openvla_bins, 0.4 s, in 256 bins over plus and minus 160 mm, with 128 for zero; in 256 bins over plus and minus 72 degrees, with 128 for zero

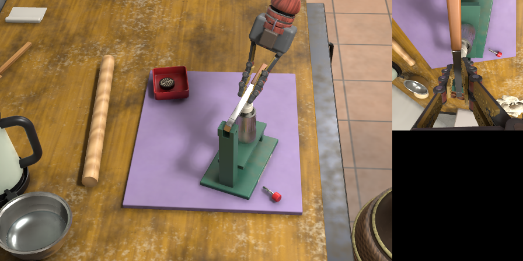R 122 -92 1526, -33 84 43, 89 43 -15, 14. Camera 1224, -3 -73 -69

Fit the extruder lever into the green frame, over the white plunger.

122 134 135 120 142 114 13
